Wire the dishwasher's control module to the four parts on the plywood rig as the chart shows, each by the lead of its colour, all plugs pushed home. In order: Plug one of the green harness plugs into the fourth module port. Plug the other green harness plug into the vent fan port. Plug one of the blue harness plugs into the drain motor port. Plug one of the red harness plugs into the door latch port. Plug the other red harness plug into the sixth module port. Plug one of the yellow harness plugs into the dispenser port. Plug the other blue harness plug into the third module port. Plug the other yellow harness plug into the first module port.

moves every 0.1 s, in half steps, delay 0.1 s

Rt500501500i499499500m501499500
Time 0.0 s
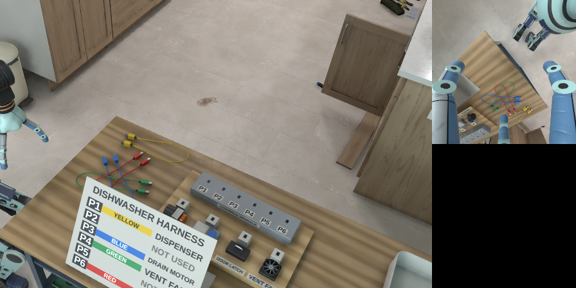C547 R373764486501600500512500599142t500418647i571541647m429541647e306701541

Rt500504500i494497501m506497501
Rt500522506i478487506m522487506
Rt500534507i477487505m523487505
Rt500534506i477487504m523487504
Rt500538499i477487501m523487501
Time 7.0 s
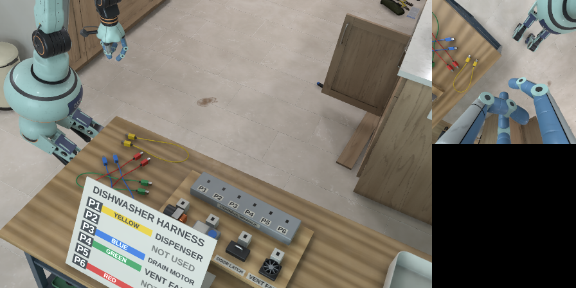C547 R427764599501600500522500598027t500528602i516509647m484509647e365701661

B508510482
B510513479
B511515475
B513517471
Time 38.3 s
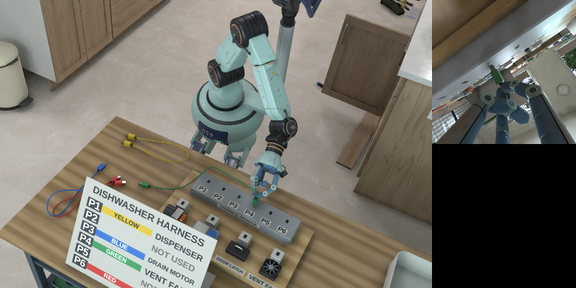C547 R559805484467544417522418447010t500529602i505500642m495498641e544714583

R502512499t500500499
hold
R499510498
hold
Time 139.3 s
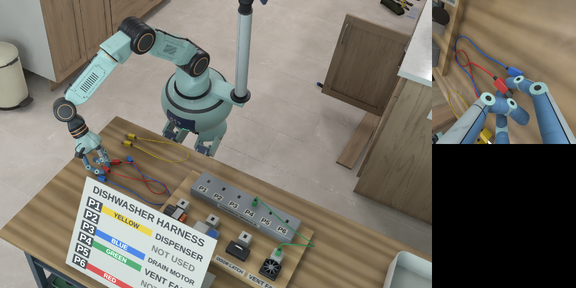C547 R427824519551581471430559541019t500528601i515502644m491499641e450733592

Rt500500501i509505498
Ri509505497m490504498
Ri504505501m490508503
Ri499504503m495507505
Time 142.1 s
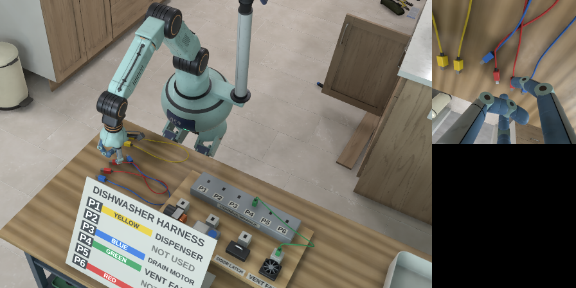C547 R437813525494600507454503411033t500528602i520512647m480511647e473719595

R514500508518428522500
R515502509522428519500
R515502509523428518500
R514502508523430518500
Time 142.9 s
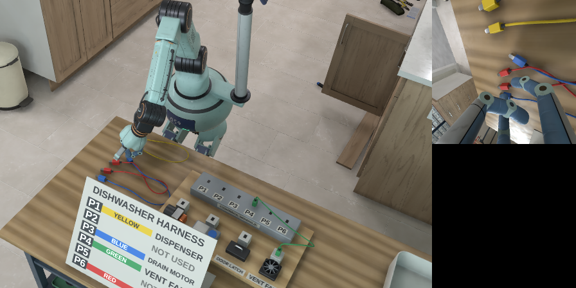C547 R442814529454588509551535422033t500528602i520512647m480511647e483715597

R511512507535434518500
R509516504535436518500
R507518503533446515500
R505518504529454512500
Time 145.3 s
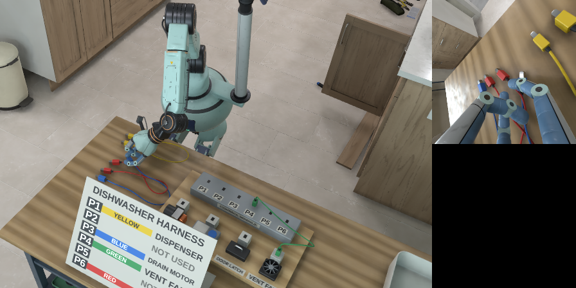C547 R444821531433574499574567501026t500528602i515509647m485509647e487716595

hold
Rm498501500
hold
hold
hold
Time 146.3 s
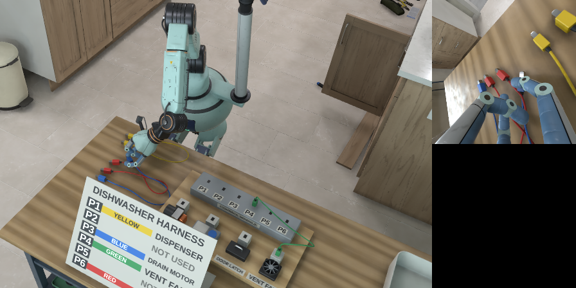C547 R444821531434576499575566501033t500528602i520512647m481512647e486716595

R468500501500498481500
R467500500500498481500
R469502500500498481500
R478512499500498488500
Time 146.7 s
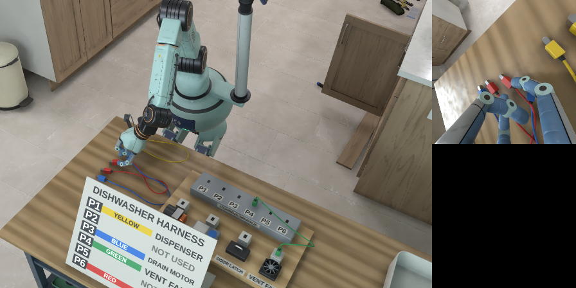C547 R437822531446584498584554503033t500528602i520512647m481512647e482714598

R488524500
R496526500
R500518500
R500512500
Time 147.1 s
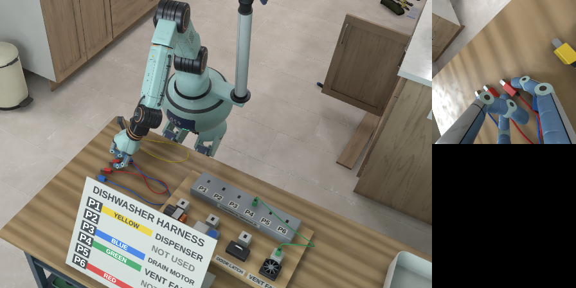C547 R433826531450587498587550504033t500528602i520512647m481512647e480716597

R500508500
R500506500
hold
hold
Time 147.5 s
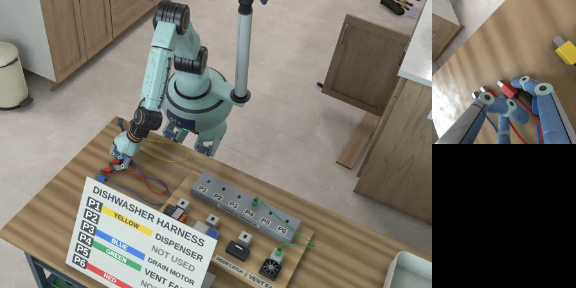C547 R433828531450586498586550503033t500528602i520511647m481511647e480716596

Ri491495500m509495500
R500500500i482490492m515492495
Ri483490491
Rm509495496
Ri491499495m509499496
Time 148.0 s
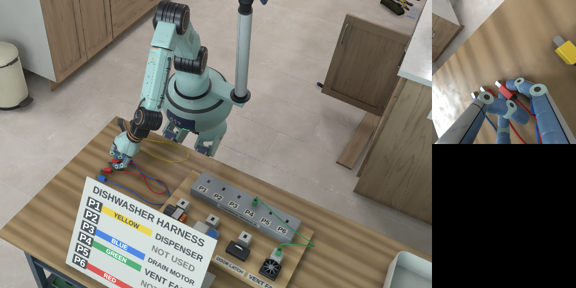C547 R433828531450587498586550503021t500528602i512504644m486505646e480716596

Ri492501497m510500497
hold
Rm510499497
Rt500500499m510498496
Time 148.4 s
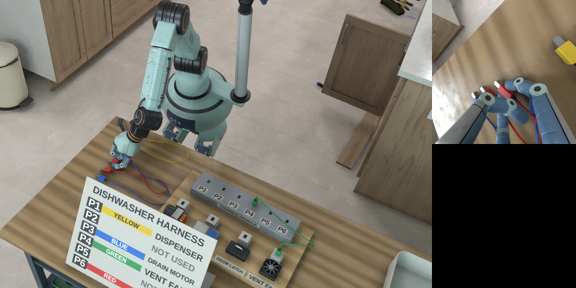C547 R433828531450587498586550503021t500528602i512504644m486505646e480716596

hold
hold
R506474501496502500500
R512448504489508502500
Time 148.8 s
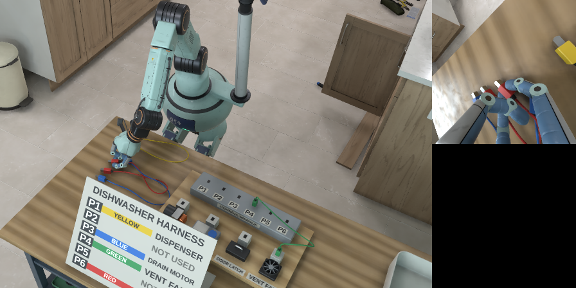C547 R433828531450587498586550503021t500528601i512504644m486505646e480716596

R520442513487522499500
R525452522488536496500
R529470531490548495500
R533482538493554493500
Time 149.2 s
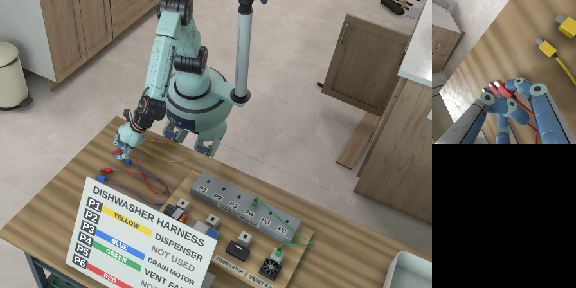C547 R437817533450587498586549486021t500528601i512504644m487505646e483711603

R537492540497558492500
R539502539500560493500
R543510534506558494500
R546516528508554495500
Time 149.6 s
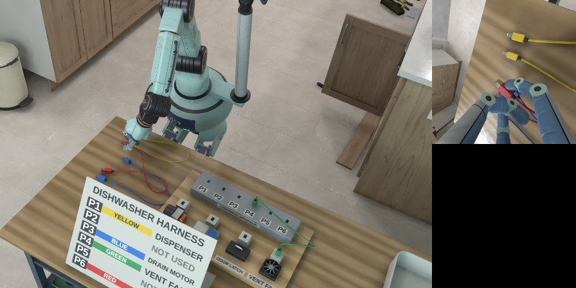C547 R446815543457589514574544449021t500528601i512504644m487505646e484710605

R538528523512548497500
R529538520515540498500
R515542512513526499500
R504540507511516498500
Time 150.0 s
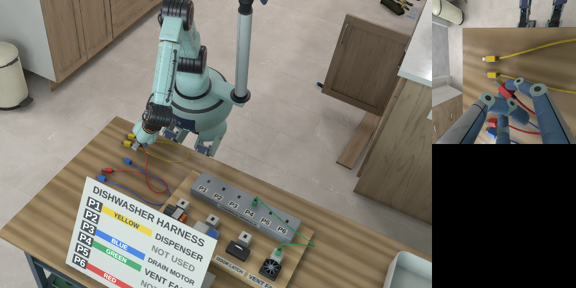C547 R454820548468588535553547430021t500528601i512504644m487505646e483715597

R499524503
R498508501502502499500
hold
hold
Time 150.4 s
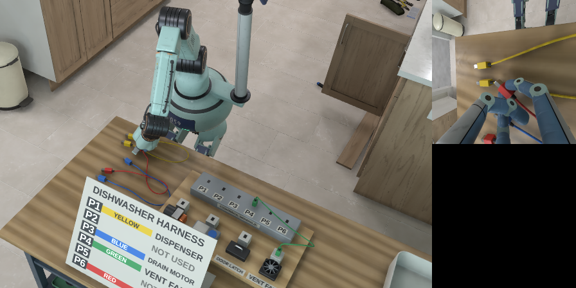C547 R455825549472587541548550428021t500528601i512504644m487505646e482718592

Rt500500499i508505499m493504500
Ri509505498m490506499
Ri509505498m491505498
Rt500500501i509505501m492505500
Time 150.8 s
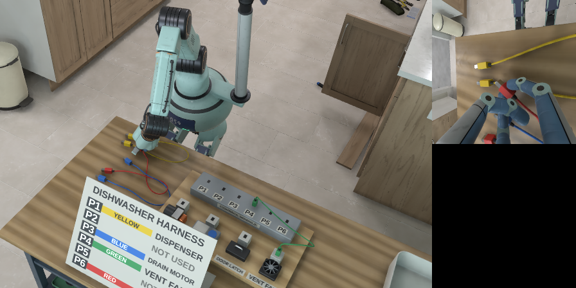C547 R455825550472587541548550428027t500528601i516507643m483507646e482718592

Rt500500502i503503503m499502501
Ri500502504m502501502
Ri497500503
hold
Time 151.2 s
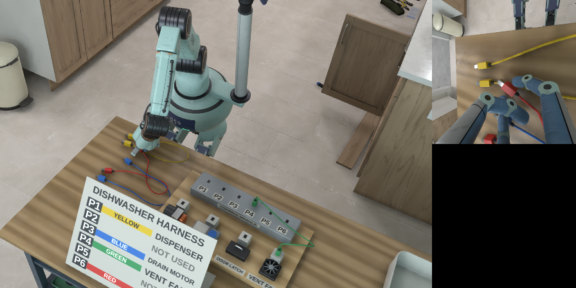C547 R455825550472587541548550428037t500528602i523512645m477511646e482718592

hold
Rm501500500
hold
hold
R501466497492500503500
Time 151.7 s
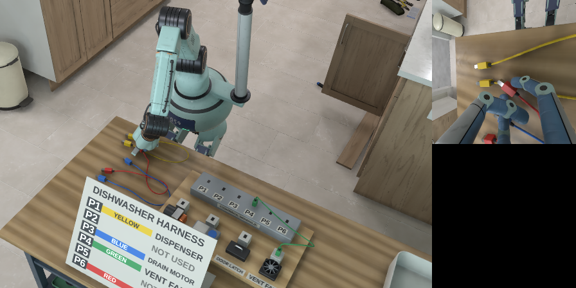C547 R455825550472587541548550428033t500528602i520511646m480511647e482718592

R503434489485498502500
R504428462487486506500
R505442429495474510500
R506470409509462518500
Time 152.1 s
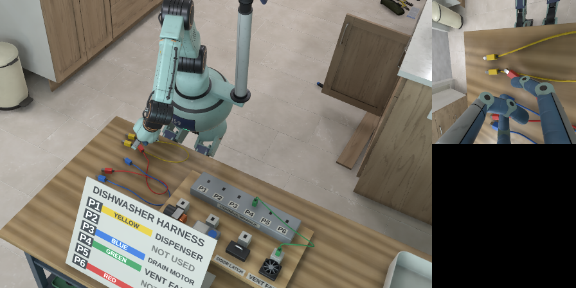C547 R455813544466589532552546428033t500528602i520511646m480511647e484714598

R506498409523456521500
R501534438528466518500
R495558473525482513500
R491560494519492507500
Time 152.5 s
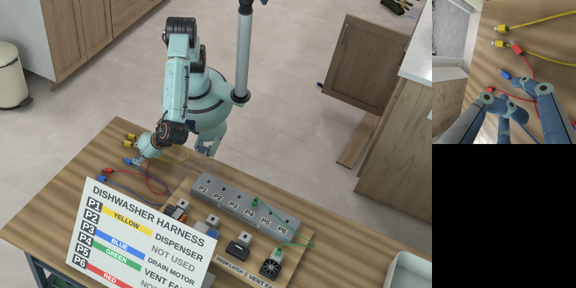C547 R455815528448578534561562451033t500528602i520511646m480511647e488723585

R493548500511498503500
R497528502506500501500
hold
hold
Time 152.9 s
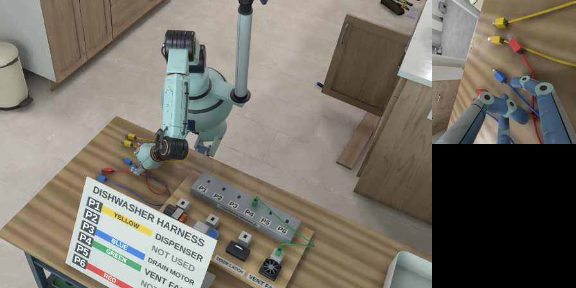C547 R454823528445574539560567457033t500528602i520511646m480511647e488731577

R500500500
hold
hold
hold
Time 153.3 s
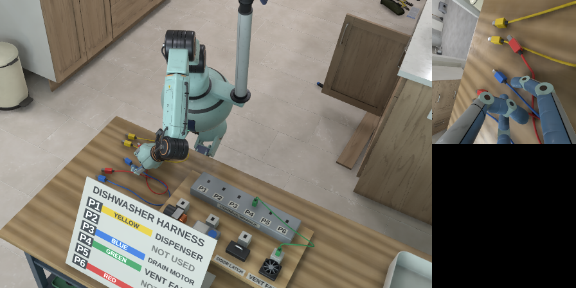C547 R454823528445574539560567457033t500528602i520511646m480511647e488730577

Ri495498500m505497500
hold
hold
hold
hold
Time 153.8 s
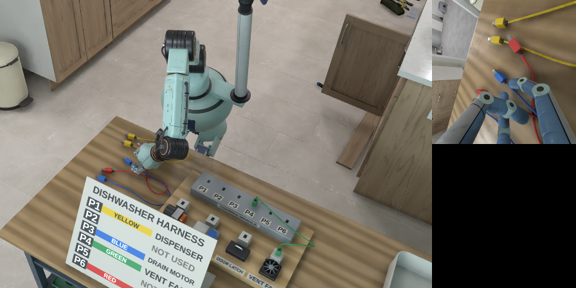C547 R454823528445574539560567457027t500528602i516509646m485509647e488730577

hold
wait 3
R492506503
R485512507499502498500
R482514509499504498500
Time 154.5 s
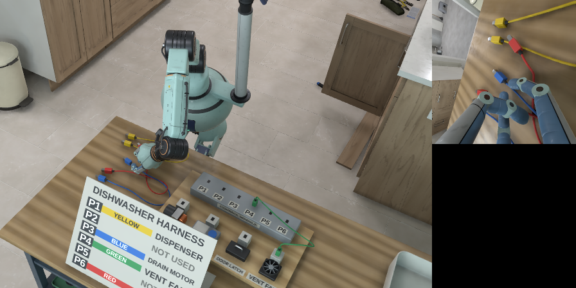C547 R453823528445574539560567457026t500528602i515509646m485508647e488731577

R484512508500504500500
R490512504500502500500
R496512500
R498510501
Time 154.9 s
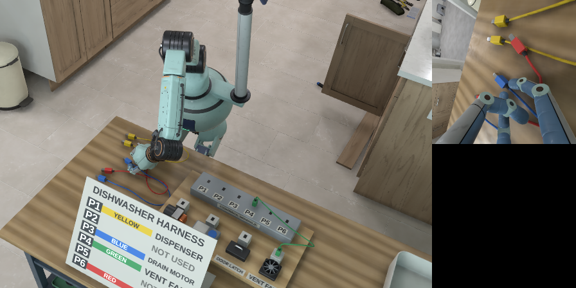C547 R450826530447575540560567455026t500528602i515509646m485508647e486731577

R500508500
R500504500
hold
hold
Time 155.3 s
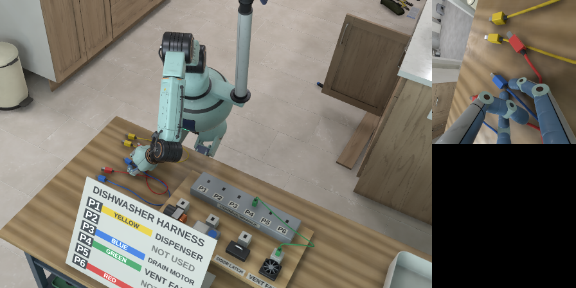C547 R450828530447575540560566455026t500528602i515509646m485508647e486732576

hold
Ri492495501m510495499
Ri481489488m519489488
Ri481489488m519489488
Ri482490488m516491488
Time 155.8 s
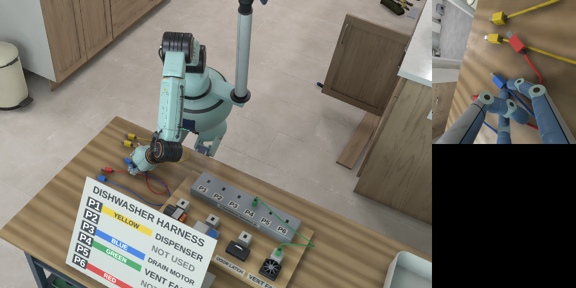C547 R450828530447575540560566455016t500528602i510505646m492504645e486732576

Ri480494486m520495486
Ri478497486m522498486
Ri479499486m522500486
Rt500500499
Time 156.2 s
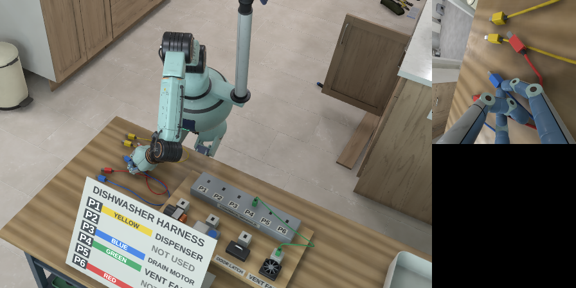C547 R450828530447575540560566455013t500528602i508499642m493498642e486732576

hold
Ri481498487m520498487
hold
hold
R500488500497500499500
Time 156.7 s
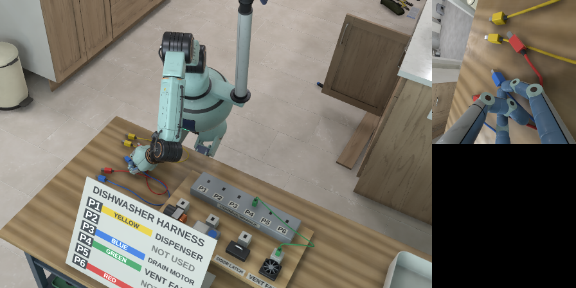C547 R450828530447575540560566455011t500528601i507499642m494499641e486732576

R500474500496500500500
R498450504491500501500
R498428504487498501500
R500402500479496501500
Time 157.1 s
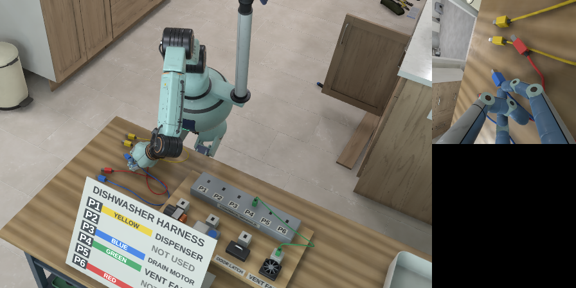C547 R450822530447576537560565453011t500528602i507499642m494499641e486728580

R505384497473494503500
R509374492469492503500
R512372485467488504500
R512374481465488505500
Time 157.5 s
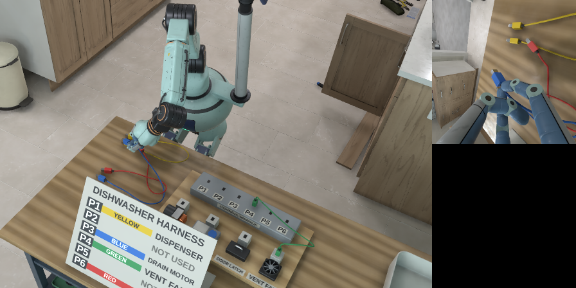C547 R451798529444581519561556444011t500528601i507499642m494499641e487714597

R513374480464486503500
R512376478464486503500
R513374475464486506500
R510378475464488506500
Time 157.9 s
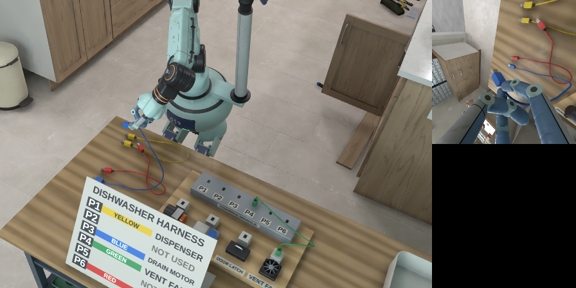C547 R453771524441580492566542437011t500528601i507499642m494499641e489706614

R506378475464488506500
R500376477464490506500
R498374478464492506500
R502374480465492505500
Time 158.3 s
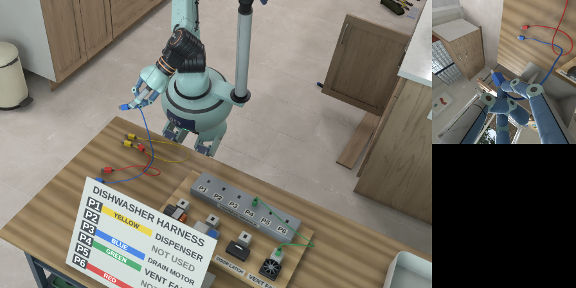C547 R455743518439572466570527434011t500528601i507499642m494499641e489702626

R503372482465492505500
R499374487465492505500
R498378489465494505500
R500394493470496505500
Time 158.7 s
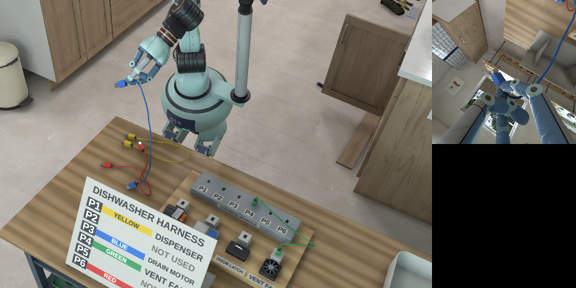C547 R455715514440558446573512433011t500528601i507499642m494499641e488701631

R500414493477498505500
R499442494483498503500
R497466495489498502500
R499482498
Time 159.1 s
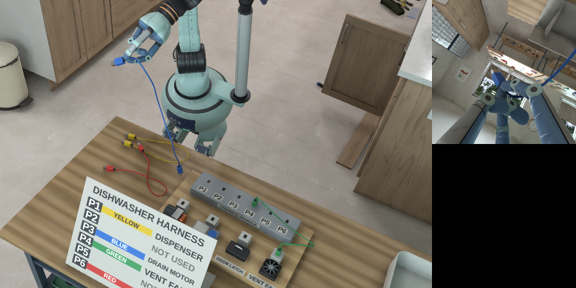C547 R455696512440546435574503433011t500528602i507499642m494499641e488701632

hold
hold
hold
hold
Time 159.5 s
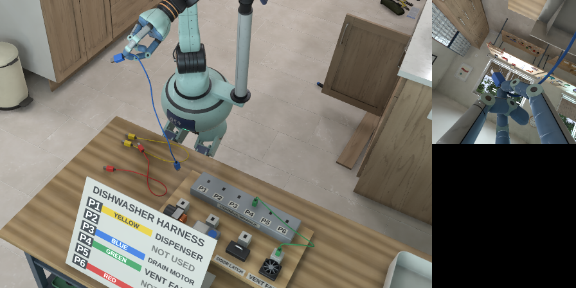C547 R455694512440545434574502433011t500528601i507499642m494499641e488701632

hold
hold
hold
hold
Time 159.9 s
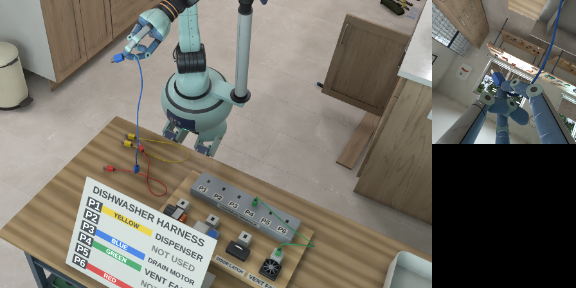C547 R455694512440545434574502433011t500528601i507499642m494499641e488701632

hold
hold
hold
hold
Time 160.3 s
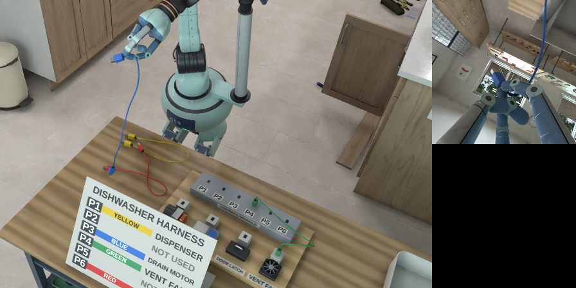C547 R455694512440545434574502433011t500528602i507499642m494499641e488701632

hold
hold
hold
hold
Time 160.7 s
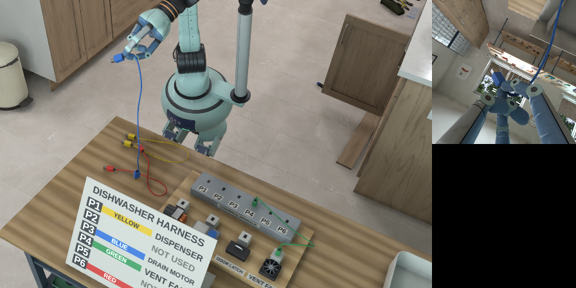C547 R455694512440545434574502433011t500528601i507499642m495499641e488701632

hold
hold
hold
hold
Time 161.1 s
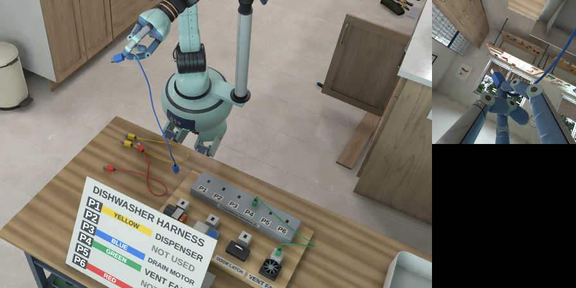C547 R455694512440545434574502433011t500528602i507499642m494499641e488701632

hold
hold
hold
hold
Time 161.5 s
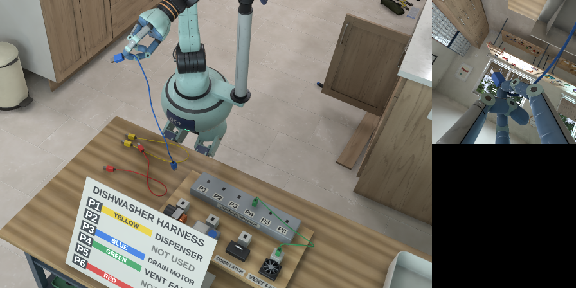C547 R455694512440545434574502433011t500528601i507499642m494499641e488701632

hold
hold
hold
hold
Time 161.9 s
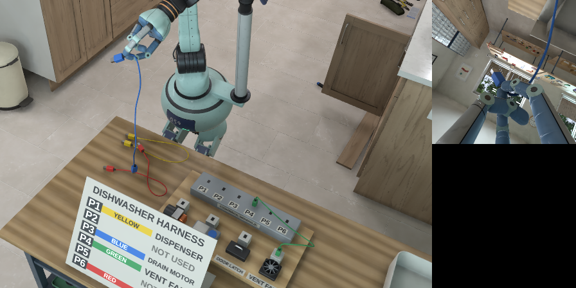C547 R455694512440545434574502433011t500528601i507499642m495499641e488701632

hold
hold
hold
hold
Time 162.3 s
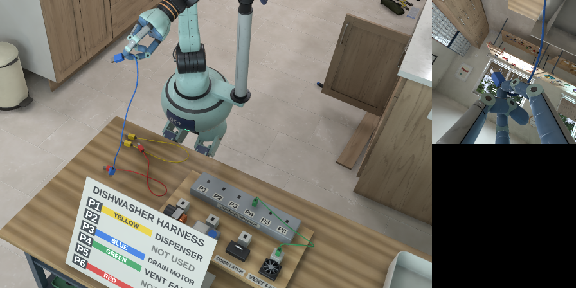C547 R455694512440545434574502433011t500528602i507499642m495499641e488701632

hold
hold
hold
hold
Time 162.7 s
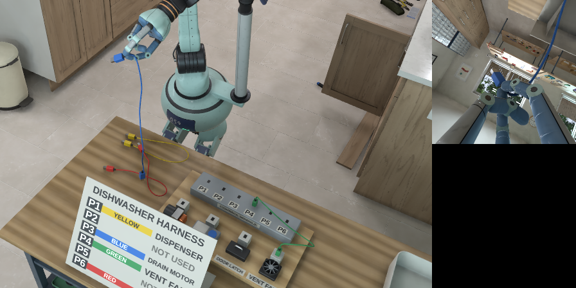C547 R455694512440545434574502433011t500528601i507499642m495499641e488701632

hold
hold
hold
hold
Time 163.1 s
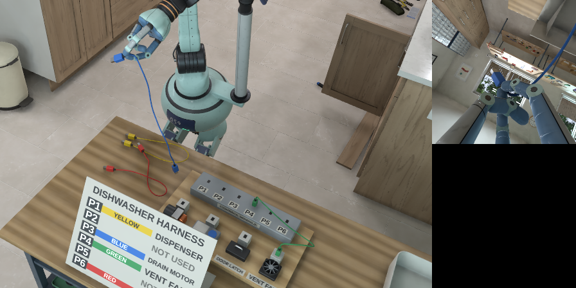C547 R455694512440545434574502433011t500528602i507499642m495499641e488701632

hold
hold
hold
hold
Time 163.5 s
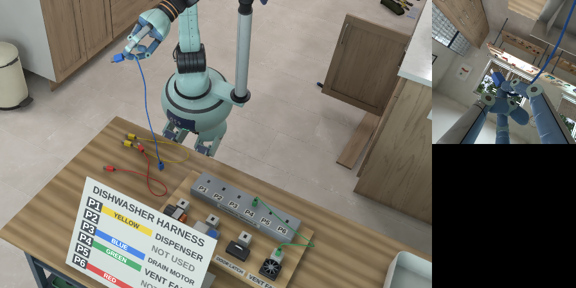C547 R455694512440545434574502433011t500528601i507499642m495499641e488701632

hold
hold
hold
hold
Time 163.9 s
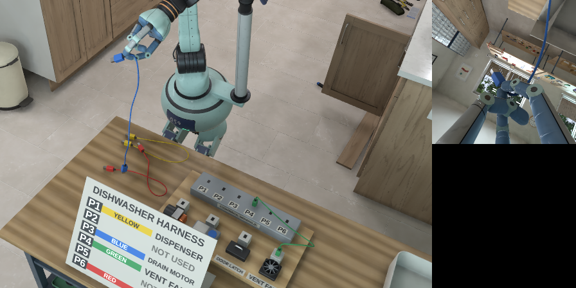C547 R455694512440545434574502433011t500528601i507499642m495499641e488701632

hold
hold
hold
hold
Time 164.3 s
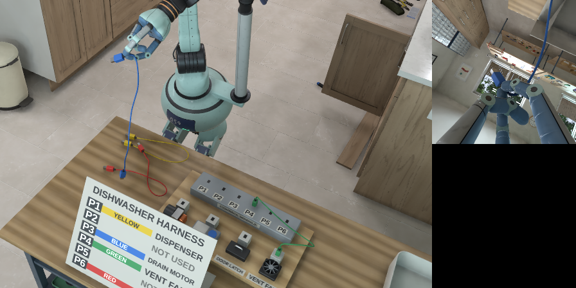C547 R455694512440545434574502433011t500528602i507499642m495499641e488701632

hold
hold
hold
hold
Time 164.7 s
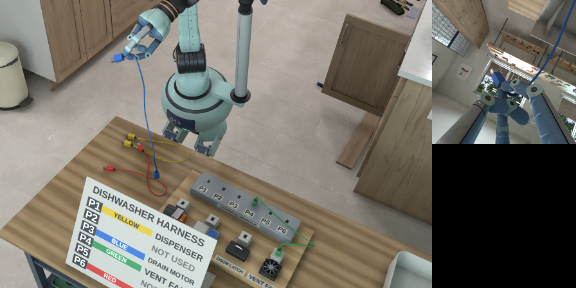C547 R455694512440545434574502433011t500528601i507499642m495499641e488701632

hold
hold
hold
hold
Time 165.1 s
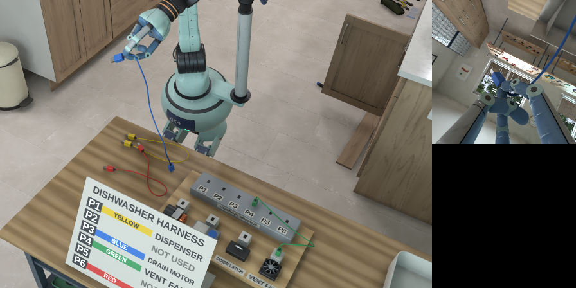C547 R455694512440545434574502433011t500528602i507499642m495499641e488701632

hold
hold
hold
hold
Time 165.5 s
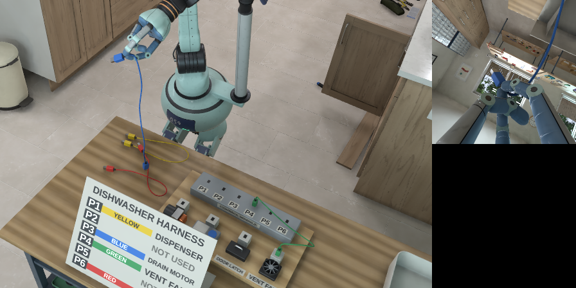C547 R455694512440545434574502433011t500528601i507499642m495499641e488701632

hold
hold
hold
hold
